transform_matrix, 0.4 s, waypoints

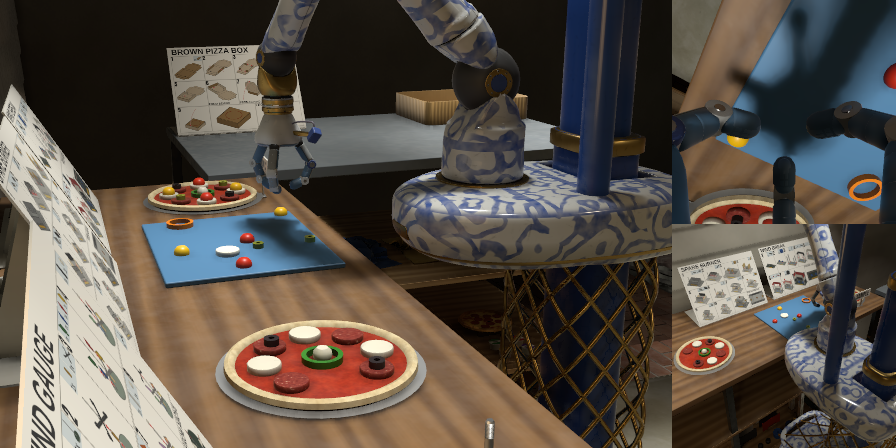R 357 -251 80, 0 0 -100, 100 5 0, 38, tips 0 -27 133, 23 13 133, -23 14 133. Base. Camera 743 1281 459, -30 -91 -27, -95 31 -1
matrix: -0.051 0.999 0.001 0.357 0.999 0.051 0.003 -0.251 0.003 0.001 -1.000 0.080; gripper: 0.038; thumb: 0.000 -0.027 0.133; index: 0.023 0.013 0.133; middle: -0.023 0.014 0.133
base: 0.000 0.000 0.000

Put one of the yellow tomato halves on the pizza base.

matrix: 0.021 1.000 -0.004 0.336 1.000 -0.021 -0.005 -0.325 -0.005 -0.003 -1.000 0.061
